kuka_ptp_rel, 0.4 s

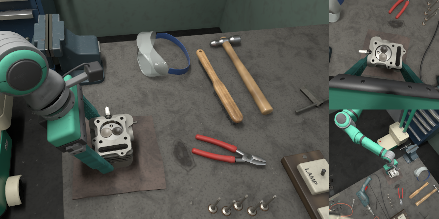R joints -21 80 -99 96 -112 64 32, 295 644 47, 0 37 -93, 100 0 0, 102. Camera 619 657 588, -58 21 -79, 24 97 9

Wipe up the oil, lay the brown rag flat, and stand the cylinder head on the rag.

PTP_REL {A1 0.21, A2 -1.03, A3 -0.92, A4 -0.40, A5 -1.08, A6 -0.88, A7 -0.12}
GRIP(91.8)
